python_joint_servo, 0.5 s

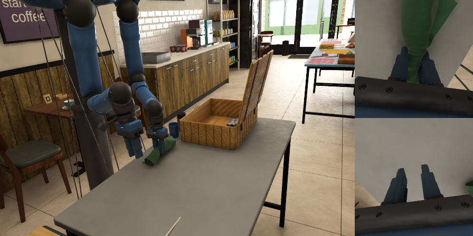R joints 39 -12 125 3 -105 -98, 316 -396 1011, 13 -5 -99, -85 50 -14, 29. L joints -53 -5 87 0 -82 128, 268 -36 836, 0 0 -100, -97 25 0, 22. Torso joints 841. Base. Camera 714 -1187 1451, -26 90 -34, 96 25 -7
right.servo_j([0.688, -0.213, 2.183, 0.050, -1.834, -1.712])
right.gripper.move(0.029)
left.servo_j([-0.929, -0.088, 1.517, 0.003, -1.429, 2.243])
left.gripper.move(0.022)
torso.move(0.841)
base.move(0.000, 0.000, 0.000)

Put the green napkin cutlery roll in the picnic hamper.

right.servo_j([0.688, -0.213, 2.182, 0.050, -1.833, -1.712])
left.servo_j([-0.929, -0.092, 1.549, 0.004, -1.457, 2.242])
left.gripper.move(0.014)
